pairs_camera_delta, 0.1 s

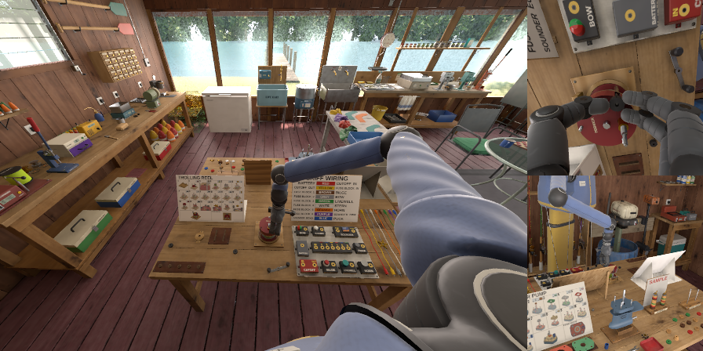R 73 286 966, 1 77 63, -28 61 -74, 18, tips 0 -20 158, 15 20 160, -15 20 160. Base. Camera 935, 0 -77 -63

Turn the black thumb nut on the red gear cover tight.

position x=-1 y=-1 z=+0 rotation rx=-0.1 ry=-18.6 rz=-15.2 grip=+2 thumb thumb_x=+0 thumb_y=-1 thumb_z=+0 index index_x=+0 index_y=+0 index_z=+0 middle middle_x=+0 middle_y=+0 middle_z=+0
